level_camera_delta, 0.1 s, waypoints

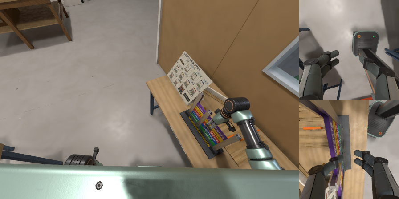R 376 684 261, -3 100 -3, -92 -4 -40, 26, tips 0 -22 145, 12 21 147, -12 21 147. L -251 701 35, -3 100 0, 100 3 -6, 49, tips 0 34 146, 12 -32 146, -12 -32 146. Base. Camera 942, 0 83 55, 100 0 0

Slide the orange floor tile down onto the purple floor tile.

R473498489500500500501t500500500i500501500m500501500 L500500500500499500501t500499500i500500500m500500500 B500500500
